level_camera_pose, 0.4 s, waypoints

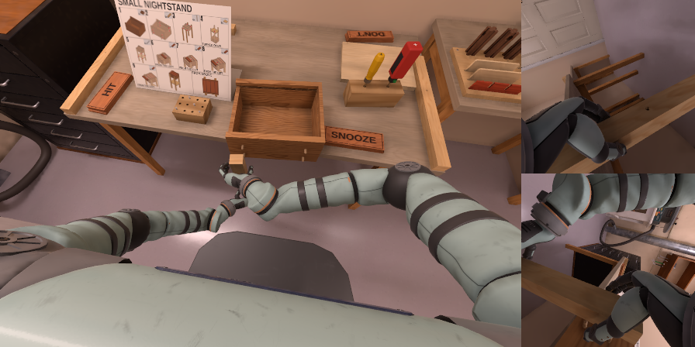R -80 581 291, 6 55 83, -100 2 6, 63, tips 13 1 105, 17 77 106, 3 78 105. L -71 797 298, 8 44 89, -100 3 8, 34, tips 13 -15 104, 18 -61 106, 3 -61 105. Base. Head 9 58. Camera 1352, -2 91 42, 100 2 0
R480645323506555583400502506063t500500500i500500500m500500500 L482699324508544589400503508034t500500500i500500500m500500500 B500500500 E500500

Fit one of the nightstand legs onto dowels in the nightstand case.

R480645323506555583400502506055t500504500i500497500m500493500 L482699324508544589400503508019t502467489i499522492m501512496 E500499
